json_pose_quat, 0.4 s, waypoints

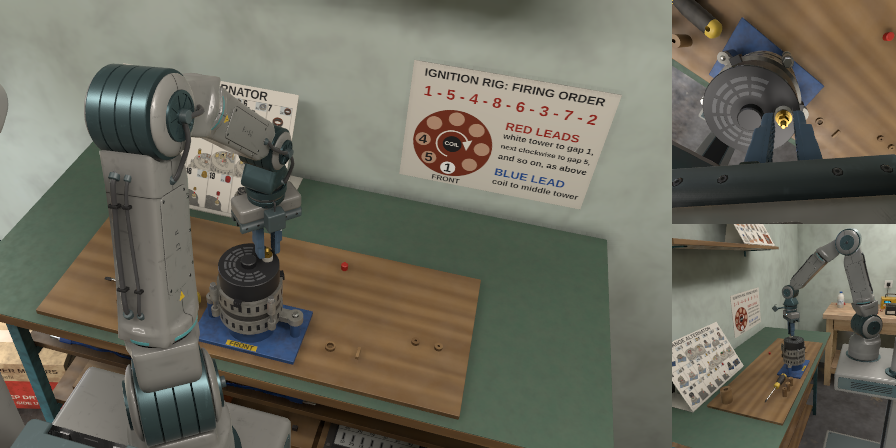R 437 2 212, 0 0 -100, 69 -73 0, 19. Base. Camera -416 -314 1087, 73 17 -67, 26 -96 4
{"arm": {"position": [0.437, 0.002, 0.212], "rotation": [0.000, 0.929, 0.369, -0.001], "gripper": 0.019}, "base": [0.000, 0.000, 0.000]}

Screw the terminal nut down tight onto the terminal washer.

{"arm": {"position": [0.437, 0.003, 0.212], "rotation": [0.001, 0.733, 0.681, -0.002]}}
